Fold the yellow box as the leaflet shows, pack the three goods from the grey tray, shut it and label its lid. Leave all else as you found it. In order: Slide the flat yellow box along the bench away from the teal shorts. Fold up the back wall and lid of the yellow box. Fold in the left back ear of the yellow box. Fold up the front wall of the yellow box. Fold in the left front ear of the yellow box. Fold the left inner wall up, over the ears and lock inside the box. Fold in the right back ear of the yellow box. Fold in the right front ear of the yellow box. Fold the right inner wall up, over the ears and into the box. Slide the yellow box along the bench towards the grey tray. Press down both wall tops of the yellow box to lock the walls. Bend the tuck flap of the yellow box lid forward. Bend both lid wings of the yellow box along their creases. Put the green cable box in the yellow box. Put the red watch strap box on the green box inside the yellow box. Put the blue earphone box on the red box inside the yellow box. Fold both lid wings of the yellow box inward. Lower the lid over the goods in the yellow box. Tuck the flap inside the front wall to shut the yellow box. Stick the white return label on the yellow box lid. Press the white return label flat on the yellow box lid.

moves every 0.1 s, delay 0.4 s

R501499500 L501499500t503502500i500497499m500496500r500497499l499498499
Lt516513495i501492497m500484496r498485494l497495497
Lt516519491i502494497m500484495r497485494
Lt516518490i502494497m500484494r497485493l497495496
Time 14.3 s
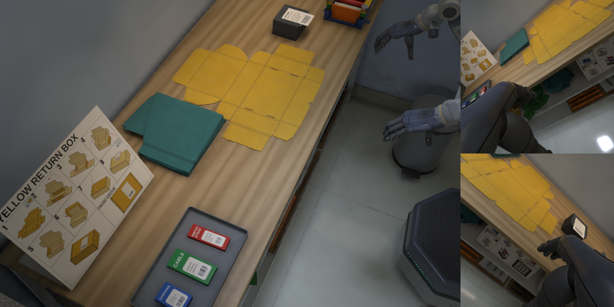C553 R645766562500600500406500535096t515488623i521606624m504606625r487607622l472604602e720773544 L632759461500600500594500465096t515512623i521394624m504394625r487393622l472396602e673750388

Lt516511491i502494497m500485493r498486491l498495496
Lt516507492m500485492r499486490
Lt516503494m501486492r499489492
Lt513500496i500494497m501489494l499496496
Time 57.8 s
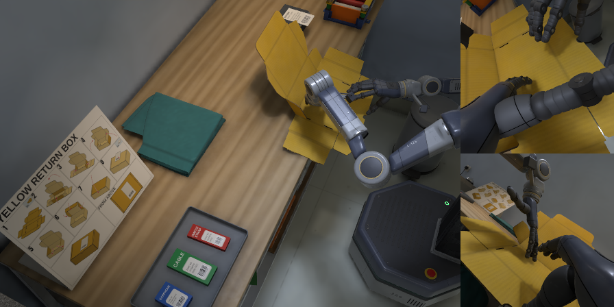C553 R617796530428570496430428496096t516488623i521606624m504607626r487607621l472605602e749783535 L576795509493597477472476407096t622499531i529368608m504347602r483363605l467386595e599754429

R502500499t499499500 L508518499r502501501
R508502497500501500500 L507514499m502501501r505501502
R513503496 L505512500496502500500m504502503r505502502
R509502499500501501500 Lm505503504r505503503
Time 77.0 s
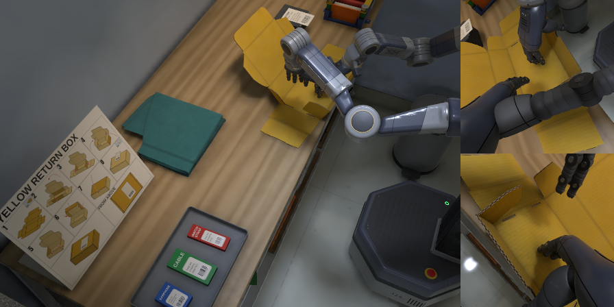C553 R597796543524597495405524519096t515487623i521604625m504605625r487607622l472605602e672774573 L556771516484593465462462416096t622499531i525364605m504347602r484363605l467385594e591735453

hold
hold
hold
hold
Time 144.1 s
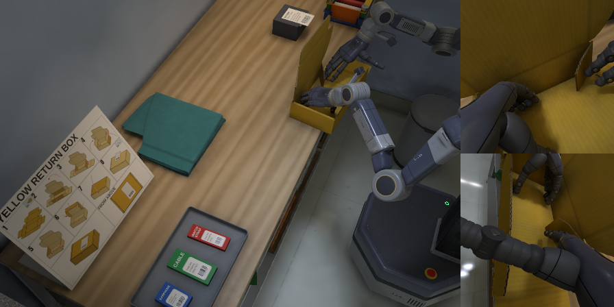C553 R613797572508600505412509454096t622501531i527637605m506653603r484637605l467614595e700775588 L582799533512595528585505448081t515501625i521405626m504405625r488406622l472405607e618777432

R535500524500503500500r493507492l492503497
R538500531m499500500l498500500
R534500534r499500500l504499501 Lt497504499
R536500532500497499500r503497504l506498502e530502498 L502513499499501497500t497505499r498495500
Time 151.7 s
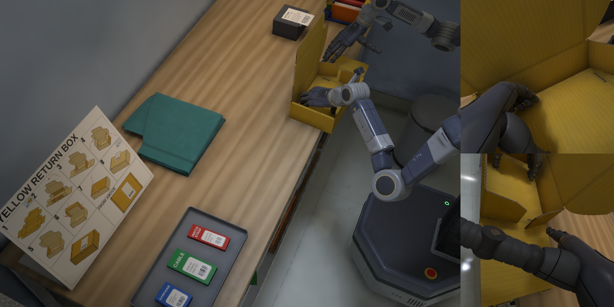C553 R616796591511599505409512460096t622501531i528642599m504653602r484638605l467615594e702772591 L582799533511595528585505447086t514506624i521405626m504404625r488405621l472405607e619777432

R483501476500497500500 Lt501487501i499505500m500503500
R477500480500498500500m501500500 Lt501481501i499509501m500505500r500501500
R476499485500498500500m502501499e480491506
R478499489m502502499e481490506 Lt501486501i500502500m500503500
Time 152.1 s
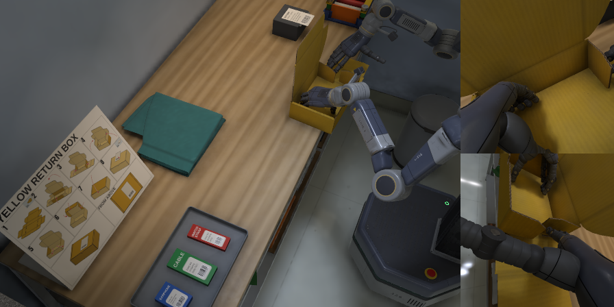C553 R617797581508600505411509455096t622501531i528642599m504653602r484638605l467615594e704777586 L582799532512595528585505447084t514505624i521405626m504404625r488404622l472405607e618777432

R481500492m501501499r499501499 Lt500490501i500497500
R486500495m499500500r498502498l499500500 Lt499496500i500495499m500501500
Rr496504497l497500500 Lt498500500i500495500m500500501r499502501
R498500500r494505495l496500501 Lt497503500m500499501
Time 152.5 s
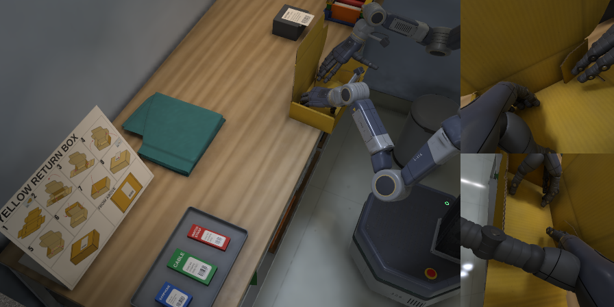C553 R608797572508600505413509451096t622501531i528642599m505653602r485636606l467615594e696774587 L582799532513595528585504447075t515500625i520414626m504406625r488403621l472405607e618777432

Rr493506494 Li500497500
R499500501500500500500r493508491l495499501 Lt497504500
Rr493509491l495500499 Lt497505499m500499500
R505500507500500500500r494508492l497503497 Lt497506499i500499500
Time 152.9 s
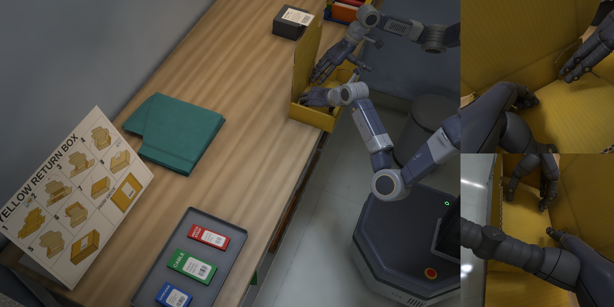C553 R603797570508600505413509451096t622501531i528642599m505654601r485635607l466614595e691772588 L582799533513595528585504447072t518495625i521408626m504407625r488402621l472405607e618777432

R519500521500499501500r496506494l503502498 Lm500498500
R529499533500499501500r497504497l506501500
R529499536r503497503
R527498534500499499500r505495506l503500501
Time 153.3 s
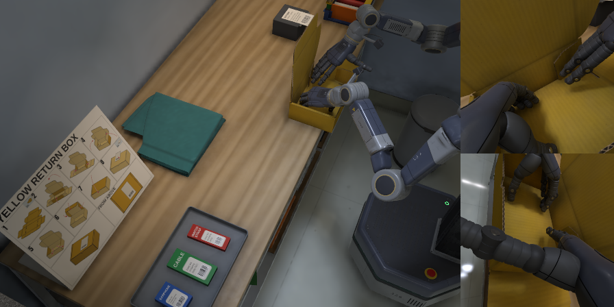C553 R603798570508600505414510450096t622501531i528642599m504654601r482638604l461613595e691772588 L582799533513595528585504447073t518495625i521406626m504407625r488402621l472405607e618777432

R529495530500497499500e520497506
R534493523500495500500r502497503l501500500
R541495514499496501500
R545497506499497501500r500499500
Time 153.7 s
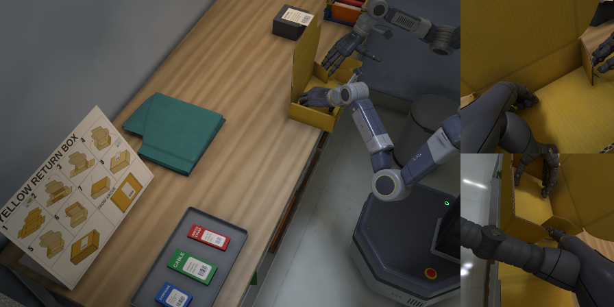C553 R614797584507600505415509449096t622501531i528642599m504654601r481641601l466615594e700774589 L582799533513595528585504447074t518495625i521406626m504406625r488402621l472405607e618777432

R546500500499499501500
R546505499498500501500
R545511501498501501500e528516469
R545516502498502502500e524516464
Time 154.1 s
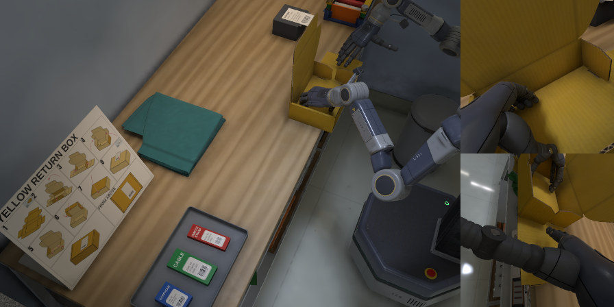C553 R631795592505600505418507444096t622501531i528642599m504654601r484637606l467614595e711775588 L582799533513595528585504447074t518495625i521406626m504406625r488402621l472405607e618777432

R545519503498502502500
R535516503498502501500
R517508502499501500500
hold
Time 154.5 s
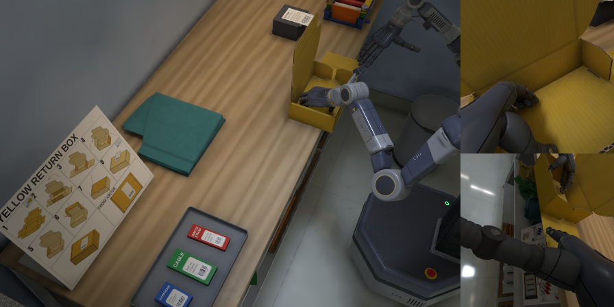C553 R651798593502600503417503444096t622501531i528642599m504654601r484637605l467614595e724782576 L582799533513595528585504447074t518495625i521406626m504406625r488402621l472405607e618777432

hold
Ri500504494
Ri498498502
Ri497497504
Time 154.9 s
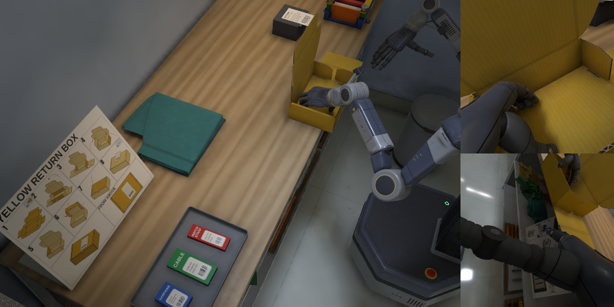C553 R663803594499600501416500446096t622501531i528642599m504654601r484637605l467614595e729788563 L582799533513595528585504447074t518495625i521406626m504405625r488402621l472405607e618777432

hold
Ri499499501
Ri499497502
hold
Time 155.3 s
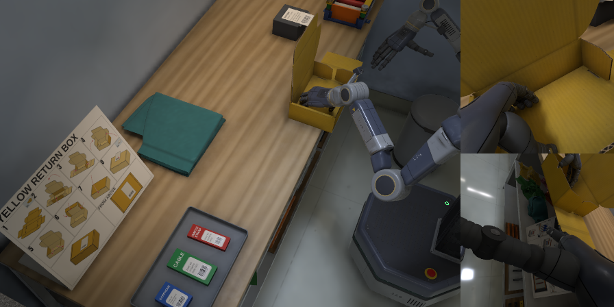C553 R663803594500600500416500446096t622501531i527641601m504654601r484637605l467614595e729788563 L582799533513595528585504447074t518495625i521406626m504405625r488402621l472405607e618777432

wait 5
R501500500
hold
hold
hold
R496517501499503502500
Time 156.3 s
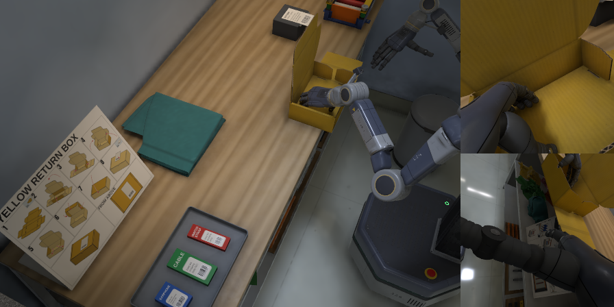C553 R663803594500600500416500446096t622501531i525636604m504654601r484637605l467614595e729788563 L582799533513595528585504447074t518495625i521406626m504405625r488402621l472405607e618777432

R492531503498505504500
R486526505498506504500
R480513506498506503500
R477505505499506502500
R478500505500506502500
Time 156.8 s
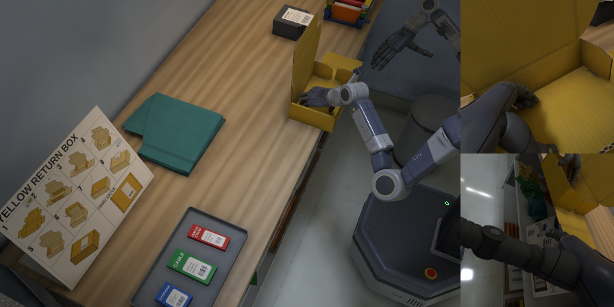C553 R662806594499600500415499447096t622501531i525636604m504654601r484637605l467614595e728789561 L582799533513595528585504447074t518495625i521406626m504405625r488402621l472405607e618777432

R484490504500505502500
R491479502m499500500e503494515
R494469499500499501500m499499500
R494462496500496500500m498499500
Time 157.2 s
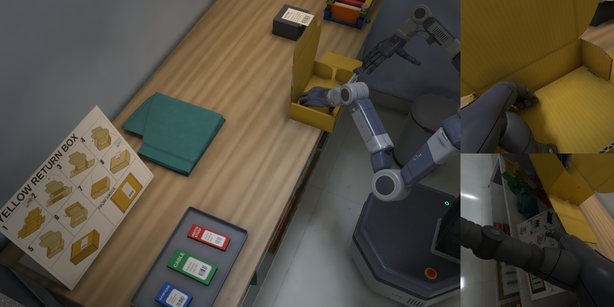C553 R654814597494600497411493455096t622501531i525636604m504654601r484637605l467614595e725790559 L582799533513595528585504447074t518495625i521406626m504405625r488402621l472405607e618777432

R492459491500495500500r499501499
R489460486500494500500m499502498
R485464480500494500500m501501499
R483469475499494501500m503500501
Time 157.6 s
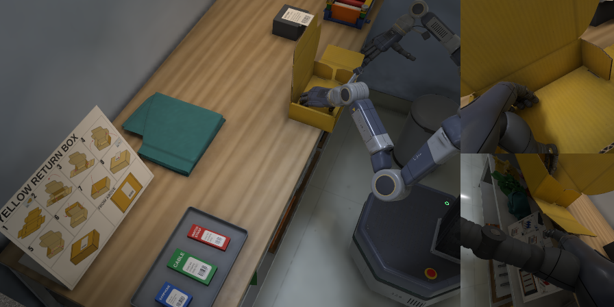C553 R649806598492600497409492458096t622501531i525636604m504653603r484637605l467614595e726787566 L582799533513595528585504447074t518495625i521406626m504405625r488402621l472405607e618777432

R481475471499493501500m504499502e488489519
R479480471500493500500m505499502r500500501
R475488480500491500500m506502498
R471494491500489501500m505505494
